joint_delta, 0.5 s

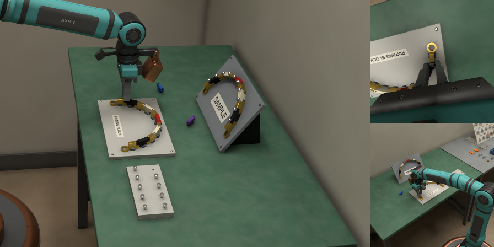R joints -26 -5 112 0 73 9, 538 232 48, 0 0 -100, -28 96 0, 17. Camera 738 -1436 1027, 0 84 -54, 99 6 9

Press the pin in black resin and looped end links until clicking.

R500500497500504500483
